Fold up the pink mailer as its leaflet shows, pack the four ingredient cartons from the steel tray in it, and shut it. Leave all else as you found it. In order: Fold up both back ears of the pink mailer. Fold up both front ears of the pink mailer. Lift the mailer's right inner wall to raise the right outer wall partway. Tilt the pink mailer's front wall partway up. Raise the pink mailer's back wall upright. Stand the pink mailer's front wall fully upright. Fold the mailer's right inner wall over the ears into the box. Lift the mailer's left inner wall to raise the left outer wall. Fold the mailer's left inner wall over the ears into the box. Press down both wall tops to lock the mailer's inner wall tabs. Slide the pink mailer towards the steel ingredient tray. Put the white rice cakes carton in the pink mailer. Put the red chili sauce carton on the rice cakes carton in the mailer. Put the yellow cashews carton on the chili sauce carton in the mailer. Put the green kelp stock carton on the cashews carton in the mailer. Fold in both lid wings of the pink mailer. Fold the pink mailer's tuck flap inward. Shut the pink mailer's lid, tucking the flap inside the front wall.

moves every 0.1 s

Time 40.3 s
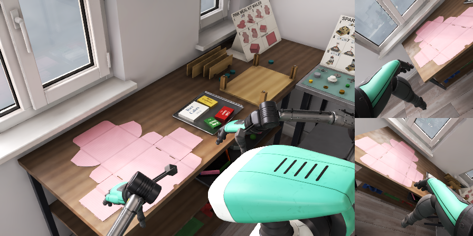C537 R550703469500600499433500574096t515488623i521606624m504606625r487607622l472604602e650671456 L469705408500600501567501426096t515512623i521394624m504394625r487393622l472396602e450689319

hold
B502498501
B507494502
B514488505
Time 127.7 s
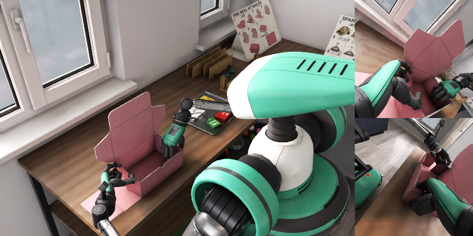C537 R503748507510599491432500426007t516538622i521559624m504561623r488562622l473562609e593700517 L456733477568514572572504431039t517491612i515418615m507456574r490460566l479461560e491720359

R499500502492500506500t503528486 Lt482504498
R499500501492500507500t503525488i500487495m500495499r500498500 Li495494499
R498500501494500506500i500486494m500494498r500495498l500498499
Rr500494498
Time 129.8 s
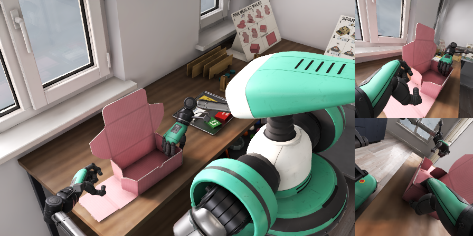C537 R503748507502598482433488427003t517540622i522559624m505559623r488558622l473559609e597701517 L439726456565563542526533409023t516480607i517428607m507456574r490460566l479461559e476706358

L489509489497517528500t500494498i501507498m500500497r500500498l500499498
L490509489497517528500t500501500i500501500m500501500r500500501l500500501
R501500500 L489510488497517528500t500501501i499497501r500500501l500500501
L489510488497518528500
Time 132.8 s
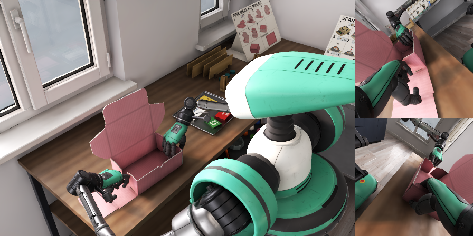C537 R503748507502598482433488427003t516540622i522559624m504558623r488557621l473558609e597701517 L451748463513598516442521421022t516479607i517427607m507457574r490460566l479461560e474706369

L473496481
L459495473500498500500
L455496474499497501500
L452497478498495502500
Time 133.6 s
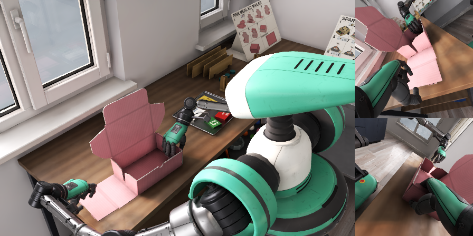C537 R503748507502598482433488427003t516540622i522559624m505558623r487557621l473558609e597701517 L423746450510598515448518416022t516479607i517427607m507457574r490460566l479461560e468698373

L501500500
L501501500
L501508502
Rt497520491m500492495 L501515503
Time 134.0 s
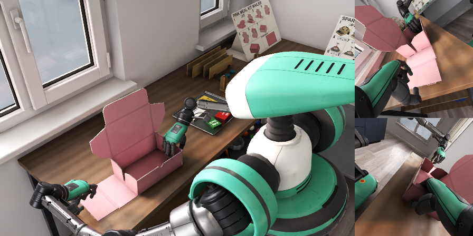C537 R503748507502598482433488427003t516540622i522559624m505558623r487557621l473558609e597701517 L423749450509598515448518416022t516479607i517427607m507457574r490460566l479461560e468699373

L501517503
L501513502
L503507503
L505503504
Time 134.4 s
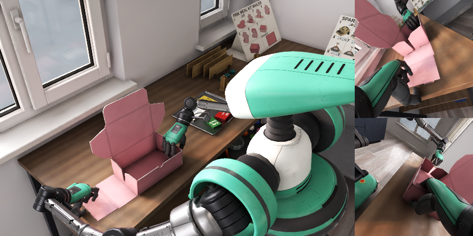C537 R503748507502598482433488427003t516540622i522559624m504558623r487557621l473558609e597701517 L424753452509598515448518416022t516479607i517427607m507457574r490460566l479461560e469700376

L507500505
Rr501495497 L507499506
L504496505
L504492504
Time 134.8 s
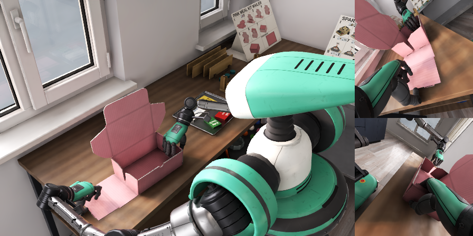C537 R503748508503598482433488427004t516539623i522558624m504557622r488556620l473558609e597701517 L426753453509598515448517416023t516480607i517427607m507457574r490460566l479461560e469701375

L505487504502501499500t501498499
L506485505504502498500
Rt497522490i499488495r501497499 L508484508505502496500t502497498
L510485509506502496500t502498498i500503500e499498500
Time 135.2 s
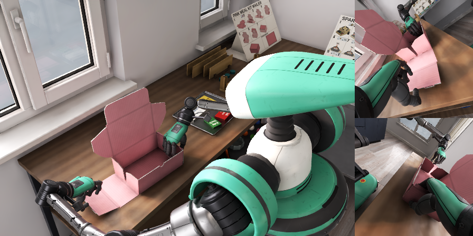C537 R504748508503598482433489427004t516538623i521557623m504556621r488555620l473558609e597701517 L428746455512597519447523418024t515482607i517427607m507457574r490460566l479461560e469700374

Rt497524490i499489496 L511486510507502495500t501499499i500505500e500500499
Rm500495497r500499499 L512488511507502496500
Rt498525489 L512491511504502497500t502499500i501505501
Rt498526488 L512494511502501498500i500505501
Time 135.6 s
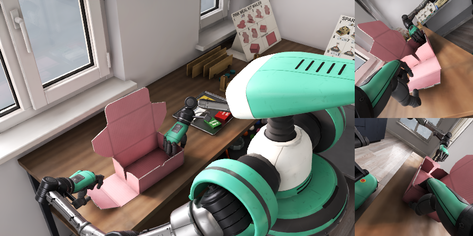C537 R504748508503598482432489427004t515536623i521555624m504555621r488555619l473558609e597701517 L431740457516595525446530421022t514483607i517434608m507457574r490460566l479461560e469700374

Ri499491496 L511498507i500505500
L510501502501501498500t502498500i501506500
Li501506500
Li501505500
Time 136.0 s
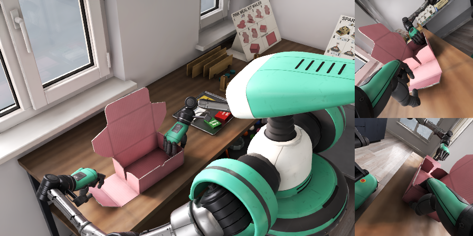C537 R504748508503598482432489427004t515537623i520556624m504555621r488555620l473558609e597701517 L432739457517595525446531422018t513482606i518440608m507457574r490460566l479461560e469700373

Rm501496498 Li501506500
Li501506500
Li500506499
Rr500500501 Lt504496499i500502498
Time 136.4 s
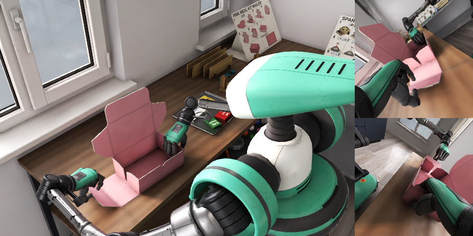C537 R504748508503598482432489427004t515537623i520556624m505556621r488555620l473558609e597701517 L432739457517595525446531422014t512481606i519448608m507457574r490460566l479461560e469700373

Lt504489498i501506495m500499498r500500498l500500498
Rr500499500 Lt505483496i503512492m500500497r500500497
Rt499526489i500490496m500495498 Lt505482496i503514491m500500497r500500497l501500497
Rm500496498r500498499 Lt505484497i502511493m500500497r500500497
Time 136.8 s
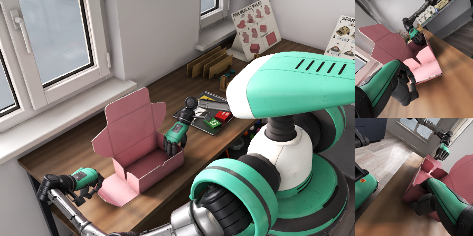C537 R504748508502598482432488427004t515537623i520556624m505556621r488555620l473558609e597701517 L433738457517595526446531422000t514467601i521455602m507457571r490460563l479461557e469700373

Lt505488499i502510495m500500497r500500497l501499498
Lt505491499i502509496m500500497r500500497l500500498
Rt499526488 Lt504495499i501507496m500500497r500500497l500500498
Lt504498500i501505497m500499498r499499498l500499498
Lt504501501i501503499m500499500r499499500l500499500
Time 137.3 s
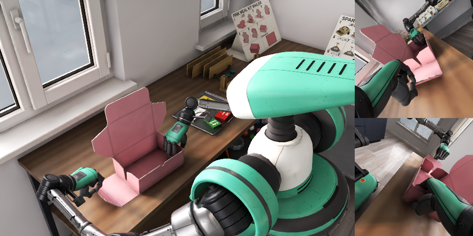C537 R504748508502598482432489427004t515537623i521556624m505556621r488555620l473558609e597701517 L433738457517595526446531422000t514464603i520454605m507456566r490459559l479460554e469700372

Li500502500m500500502r500499502l500500501
L503510503501500499500t504501502r500500502l500501502
L503509502509500493500m499500503r500500502
Rr500498499 L503509502517500488500
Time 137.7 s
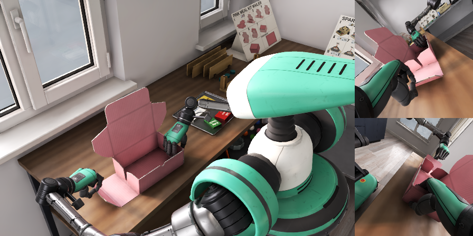C537 R504748508502598482432488427004t515537623i521556624m505556621r488555620l473558609e597701517 L433738457523591534448541425000t514464603i520454605m506456569r490459562l478461556e470701372

L503509502514500490500t504502502i500498501m500500502r500500502l501500502
Lt503503503i498490503m500500502r500500502
L504509504t503504504i497485504m500500502r500501503l500500502
Lt503505504i497486504m500500502r500500502l500500502
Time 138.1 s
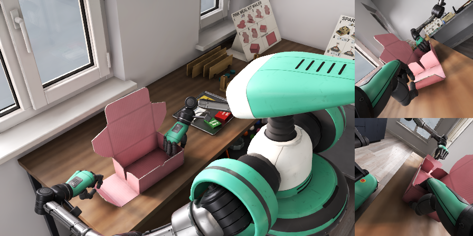C537 R504748508503598482432488427004t515537623i521556624m505556621r488555620l473558609e597701517 L433738458528586542451550429000t515464601i518442608m506456572r490460564l479461558e471703374

Lt504506506i499493501m500500502r500500502
Lm500500502l500500501
Rm500497499 Lt504506507
Lt504507507
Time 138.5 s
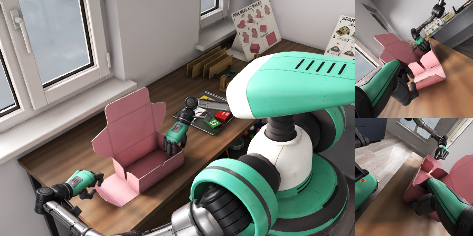C537 R504748508503598482433488427004t515537623i521556624m505556621r488555620l473558609e597701517 L433737458528587542451550429003t516465602i518438608m506456574r490459566l478461559e471702374

Lt505507508
Rt500526488 Lt505508508
Lt506510509i500498500
L504503500t506514507i499493500
